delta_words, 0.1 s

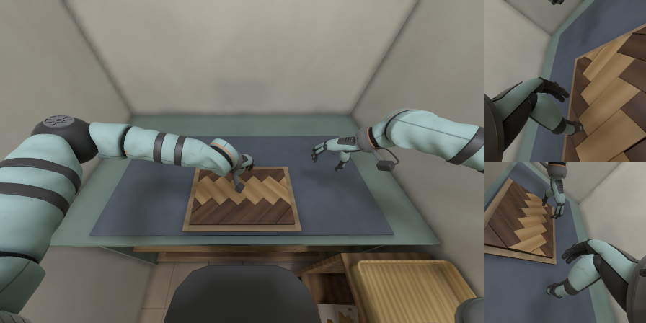R 264 398 318, 0 100 0, -82 0 57, 55, tips 13 5 105, 20 73 105, 5 73 105. L 0 470 332, -12 99 11, -69 -1 -73, 51, tips 12 -7 104, 20 -71 105, 6 -72 105. Base. Head 0 45. Camera 570, 0 77 63, 100 0 0

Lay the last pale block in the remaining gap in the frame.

R right 0 close 1t500500500i500500500m500500500 L left 61 up 17 near 3 tipnear 2 cw 3 tipright 1 close 1t500499500i500500500m500500500 B500500500
